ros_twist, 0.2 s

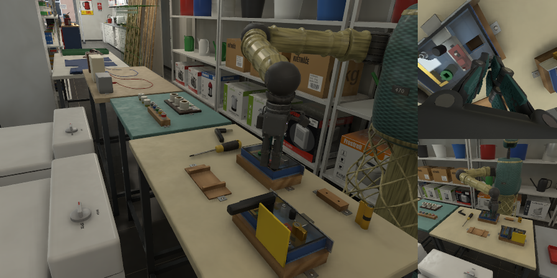R 760 46 79, 2 -1 -100, 73 69 0, 8. Camera 1216 625 452, -38 -83 -40, -91 41 2

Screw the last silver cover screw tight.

twist: {linear: {x: -0.026, y: -0.010, z: -0.001}, angular: {x: 0.02, y: -0.01, z: -1.94}}
gripper: {position: 0.000}
